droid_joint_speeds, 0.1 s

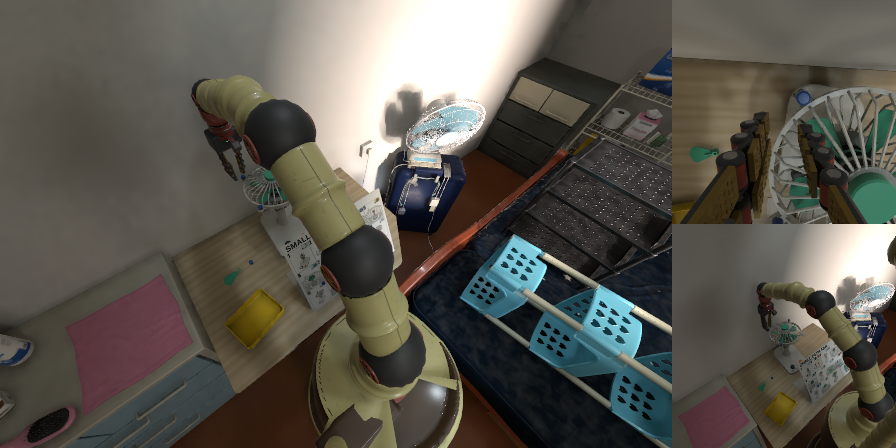R joints 2 33 16 61 1 65 -7, 783 -21 330, 8 1 -100, 8 -100 -1, 26. Torso joints 244. Base. Camera 37 144 966, 44 -37 -82, -64 -77 0

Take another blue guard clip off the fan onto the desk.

[0.03, 0.13, 0.01, -0.08, -0.02, -0.09, 0.14, 0.81, 0.000, 0.000, 0.000, 0.00]
